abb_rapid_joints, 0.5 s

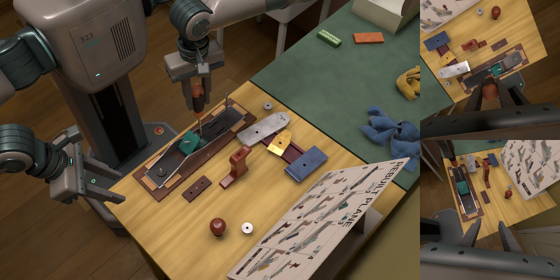R joints 112 72 -94 134 -74 67 2, 468 -246 194, 25 44 -86, 87 -49 0, 51. L joints 106 24 -79 122 -68 97 80, 430 48 216, 0 0 -100, -35 -94 0, 35. Torso joints 642. Base. Camera 906 -346 959, -41 37 -83, 70 71 -3
T_ROB_R: MoveAbsJ [112.2,72.4,-94.0,134.0,-74.3,67.4,2.3], vmax, fine, tool0;
T_ROB_R: g_MoveTo 50.5;
T_ROB_L: MoveAbsJ [105.9,23.8,-78.8,121.7,-68.5,96.6,80.4], vmax, fine, tool0;
T_ROB_L: g_MoveTo 35.2;
Set_torso [641.6];
Set_base [0.0,0.0,0.0];

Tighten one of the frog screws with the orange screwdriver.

T_ROB_L: MoveAbsJ [104.5,23.6,-79.7,121.4,-69.8,96.3,79.9], vmax, fine, tool0;
T_ROB_L: g_MoveTo 1.0;
